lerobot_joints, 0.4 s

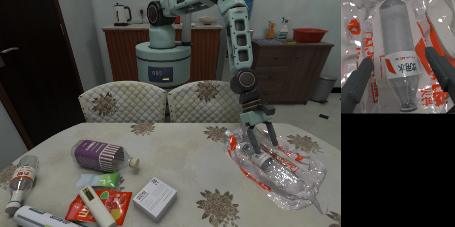R joints -46 71 -20 78 131 13 67, 683 428 91, 55 34 -76, 53 -85 0, 73. Torso joints 245. Camera 1172 159 507, -85 -9 -52, -9 100 -1
{"j1.pos": -46.2, "j2.pos": 71.2, "j3.pos": -20.2, "j4.pos": 77.8, "j5.pos": 130.9, "j6.pos": 13.0, "j7.pos": 66.5, "grip.pos": 91, "t1.pos": 245.5}

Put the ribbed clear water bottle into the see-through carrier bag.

{"j1.pos": -48.4, "j2.pos": 60.4, "j3.pos": -21.6, "j4.pos": 89.6, "j5.pos": 130.1, "j6.pos": 14.0, "j7.pos": 65.3, "grip.pos": 91, "t1.pos": 245.4}
